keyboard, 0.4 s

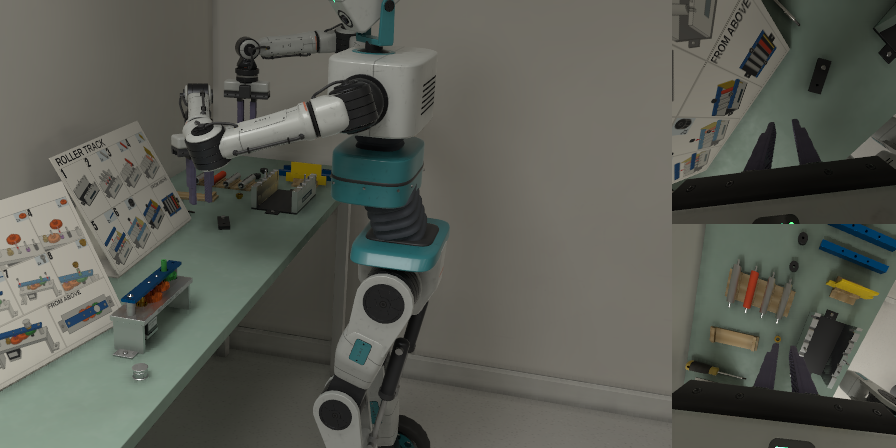R -241 535 2252, 0 100 0, 100 0 -7, 20. L -316 607 1868, 1 100 -1, 84 0 54, 31. Base. Camera 719, 1 33 94, 100 -4 0

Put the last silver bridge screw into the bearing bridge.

L> d24 f22 w79 q16
